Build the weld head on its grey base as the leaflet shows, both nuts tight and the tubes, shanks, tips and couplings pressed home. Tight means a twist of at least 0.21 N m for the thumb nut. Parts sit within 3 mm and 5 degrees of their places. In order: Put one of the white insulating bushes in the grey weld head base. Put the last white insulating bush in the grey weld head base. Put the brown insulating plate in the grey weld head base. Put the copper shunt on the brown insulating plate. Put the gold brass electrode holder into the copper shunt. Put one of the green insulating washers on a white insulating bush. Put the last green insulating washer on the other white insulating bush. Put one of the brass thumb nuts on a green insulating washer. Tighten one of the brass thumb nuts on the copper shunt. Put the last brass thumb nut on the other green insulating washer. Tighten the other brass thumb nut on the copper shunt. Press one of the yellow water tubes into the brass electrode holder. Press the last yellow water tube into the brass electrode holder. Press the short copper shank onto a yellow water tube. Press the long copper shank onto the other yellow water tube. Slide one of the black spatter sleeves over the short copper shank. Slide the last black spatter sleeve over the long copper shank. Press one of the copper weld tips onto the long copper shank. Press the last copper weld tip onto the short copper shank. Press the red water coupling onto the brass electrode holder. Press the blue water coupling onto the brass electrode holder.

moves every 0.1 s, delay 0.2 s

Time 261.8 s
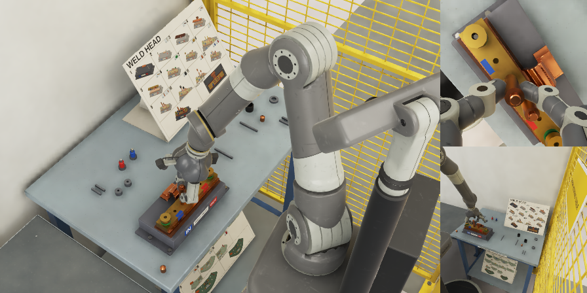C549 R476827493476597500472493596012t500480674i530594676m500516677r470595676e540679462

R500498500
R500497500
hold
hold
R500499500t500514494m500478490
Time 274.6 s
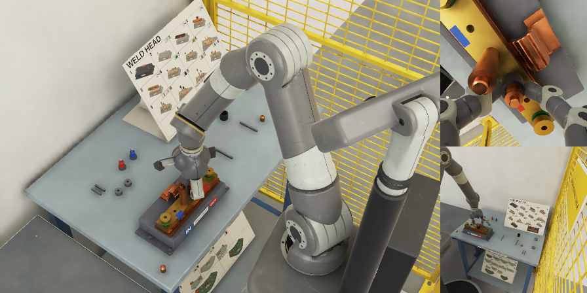C549 R482833502498600505470494595022t500476675i530606671m500521678r470598675e529683466

R500501500t500505499m500492498
Rt500501500m500499500
Rt500498500m500501500
R500500500t500497500m500503500
Rt500496500m500504500
R500498500t500492500i500505496m500509500r500508496
R500492500t500494500i500510493r500515491
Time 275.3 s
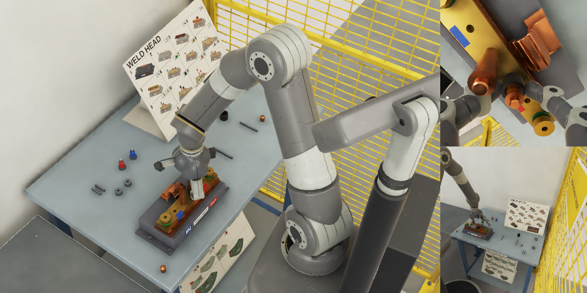C549 R482833502498600506470494595027t500473676i530606671m500523678r470598675e529683466

R500486500i500510492m500505500r500519487
R500477500i500512491r500515489
R501470503500501500500i500509492r500511491
R504469516500502500500i500508493r500508493
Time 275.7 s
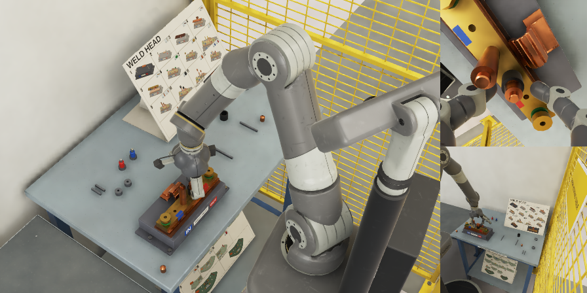C549 R482829502498600506470494595040t500467676i530615665m500531678r470613666e533680462

R507475530499504499500r500506495
R510484542499505499500i500503497
R511491548499505500500i500503497
R511495549500506500500i500503497e502509525
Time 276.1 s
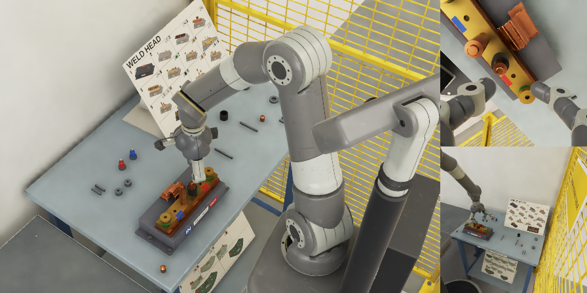C549 R485816511498600506474494596041t500467676i530619662m500531678r470623658e538679460

R511498548500506500500i500506495
R512501548500506500500i500507494
R512502548501506500500
R511504548501506500500
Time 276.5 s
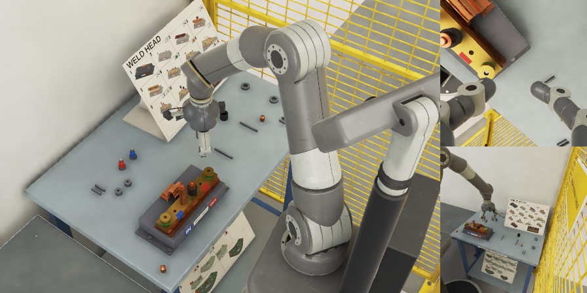C549 R490815533498600505483495598041t500467676i530619662m500531678r470625657e538683472

R511506548501506500500
R512508548501506499500
R512510548501505500500
R511513547501505500500
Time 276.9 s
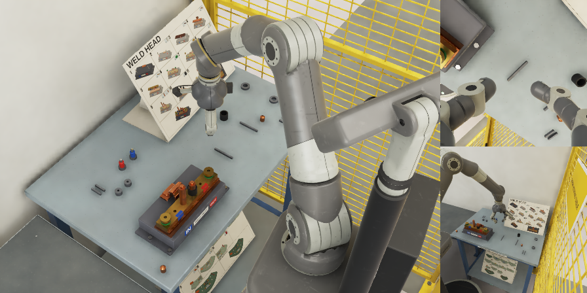C549 R495817555499600505492495600041t500467676i530624657m500531678r470625657e537691484

R511515545501506500500
R510519544501506500500e501529531
R509523542501505500500
R509528540501505500500
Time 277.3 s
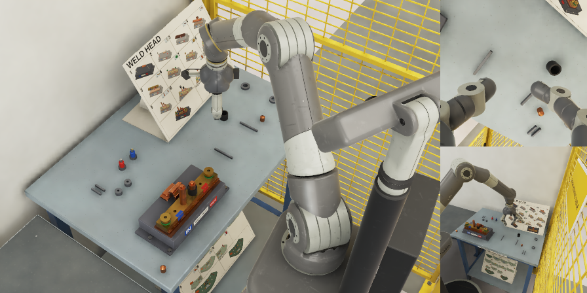C549 R501823575500600505501495600041t500467676i530625657m500531678r470625657e536703498

R508532535501504500500
R506533525501503501500
R504531516
R502524508
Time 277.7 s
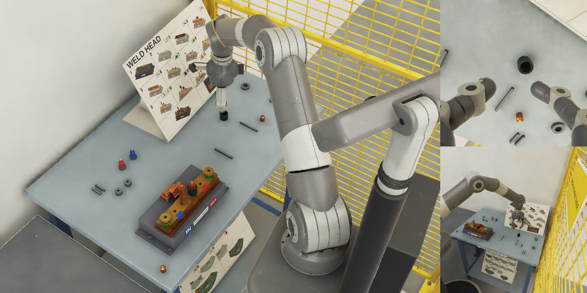C549 R504836592501600504508496600041t500467676i530625657m500531678r470625657e535719510

R499516502
R499508500
hold
hold
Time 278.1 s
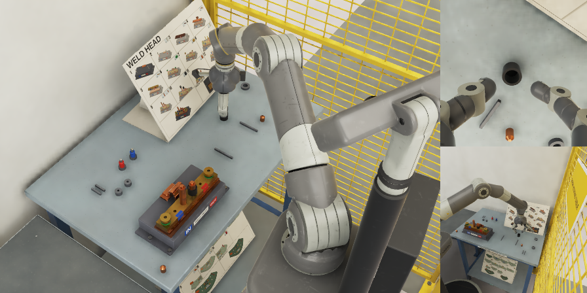C549 R505846595500600505509495600041t500467676i530625657m500531678r470624657e535725513

hold
R500503499500501500500
R500508499
R500514499
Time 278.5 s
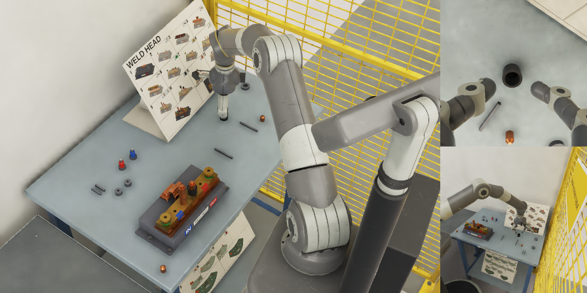C549 R505846595500600505509495599041t500467676i530625657m500531678r470625657e535725513

R500517500
R500514500
R500508500
hold
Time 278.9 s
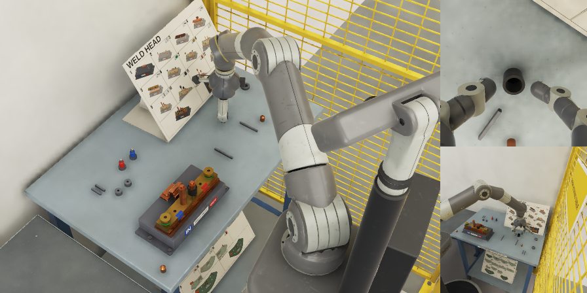C549 R505852595500600505510495599041t500467676i530625657m500531678r470624657e534729515

hold
hold
Rt500505500m500494500
hold
Rt500505500
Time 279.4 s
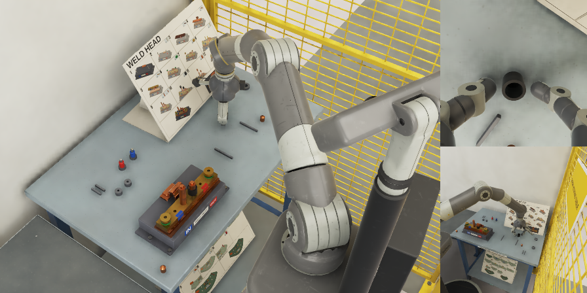C549 R505854595500600505510495599040t500467676i530625657m500530678r470624657e534729515

Rt500505500m500494500
Rt500505500m500494500
Rt500505500m500494500
Rt500502500m500499500
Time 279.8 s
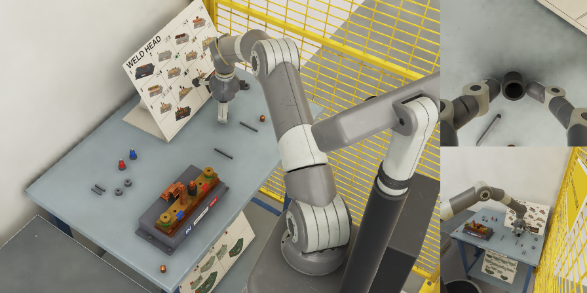C549 R505854595500600505510495599026t500473676i530625657m500523679r470624657e534729515

Rt500503499i500499500m500494498r500499501
Rt500506497i500496504m500488495r500494505
Rt500509497i500492507m500484494r500493506
R500496500t500509497i500491507r500493506
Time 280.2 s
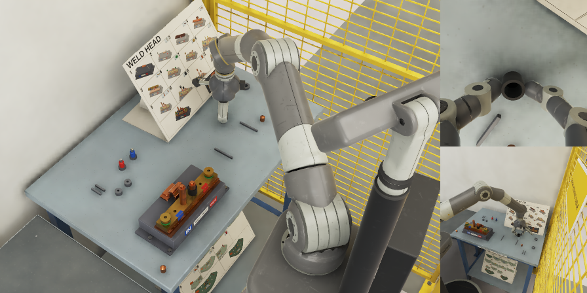C549 R505854595500600505510495599024t500475676i530622660m500521678r470623658e534729515

R500489500t500510497i500491507r500492506
R499480498500499500500i500492506r500492506
R499472496500498500500i500493505r500492506
R497464491500496500500i500496503r500492505
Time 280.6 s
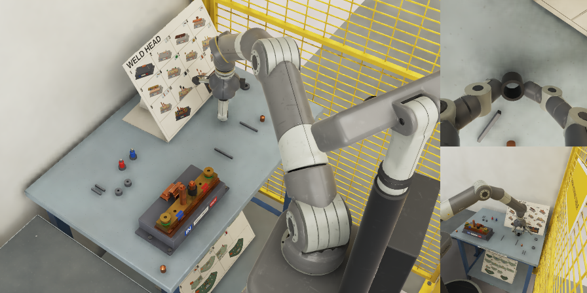C549 R505847595500600505508495600022t500475675i530611668m500520678r470613667e534726514

R496459484500494499500r500492505
R494457477500490499500
R492460471499487500500r500494503e509466476
R491464467499486500500e510468475
